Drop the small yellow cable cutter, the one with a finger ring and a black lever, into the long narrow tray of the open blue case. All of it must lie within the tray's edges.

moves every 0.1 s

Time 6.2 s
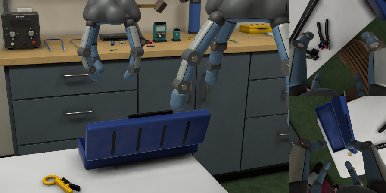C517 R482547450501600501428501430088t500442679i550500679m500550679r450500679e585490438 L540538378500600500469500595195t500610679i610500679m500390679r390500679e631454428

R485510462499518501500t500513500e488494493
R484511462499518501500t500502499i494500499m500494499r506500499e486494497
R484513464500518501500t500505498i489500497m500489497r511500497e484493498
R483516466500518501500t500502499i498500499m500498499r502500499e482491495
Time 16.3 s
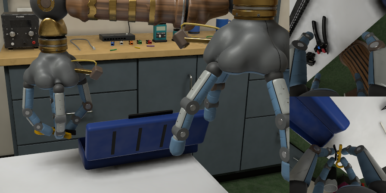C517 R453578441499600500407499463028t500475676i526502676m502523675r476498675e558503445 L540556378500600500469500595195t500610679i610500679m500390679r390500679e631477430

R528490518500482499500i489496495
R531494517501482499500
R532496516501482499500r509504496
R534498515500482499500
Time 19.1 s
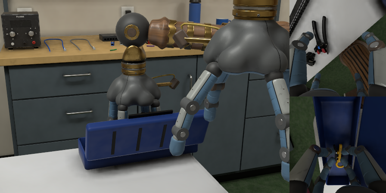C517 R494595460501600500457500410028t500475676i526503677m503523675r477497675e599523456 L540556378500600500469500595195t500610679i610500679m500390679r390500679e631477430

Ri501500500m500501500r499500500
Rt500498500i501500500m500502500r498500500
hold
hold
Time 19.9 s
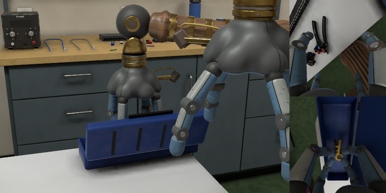C517 R495589460500600500457500410035t500472677i528502677m502526676r473498676e599523456 L540556378500600500469500595195t500610679i610500679m500390679r390500679e631477430

R500463502500500502500t500490502i509498502m498511503r489502503
R499459506500500505500t500486502i514498502m498515502r485501502
R499457510501500507500t500483501i518499501m499519501r482501501e505501507
R499457513501500508500t500484500i517500500m499518500r483501500e506501509
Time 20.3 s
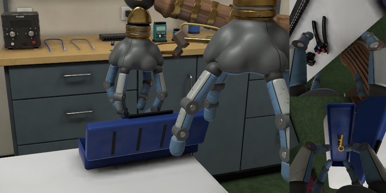C517 R494572463492600501458497409068t500456679i543500679m500543679r457499679e601523457 L540556378500600500469500595195t500610679i610500679m500390679r390500679e631477430

R498460512500500508500i512500500
R499469506500500505500
R500481502500500502500r497500500
hold
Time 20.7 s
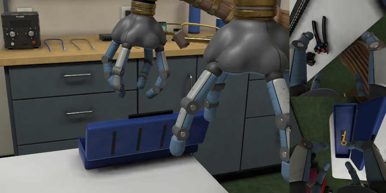C517 R493561466485599501458494409085t500448679i552500679m500552678r448500679e602523459 L540556378500600500469500595195t500610679i610500679m500390679r390500679e630477430

hold
R501499500
hold
hold
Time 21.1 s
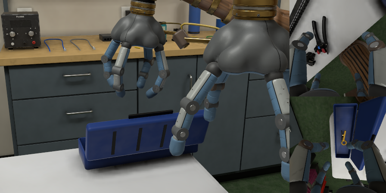C517 R493560466486599501458494409085t500448679i552500679m500552678r448500679e602523459 L540556378500600500469500595195t500610679i610500679m500390679r390500679e631477430

hold
hold
hold
hold
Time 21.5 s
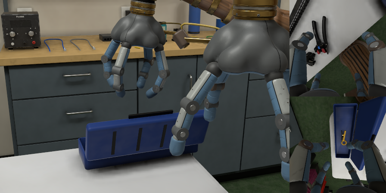C517 R493560466486599501458494409085t500448679i552500679m500552678r448500679e602523459 L540556378500600500469500595195t500610679i610500679m500390679r390500679e631477430

hold
hold
hold
hold
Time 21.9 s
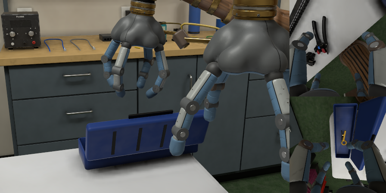C517 R493560466486599501458494409085t500448679i552500679m500552678r448500679e602523459 L540556378500600500469500595195t500610679i610500679m500390679r390500679e631477430

done
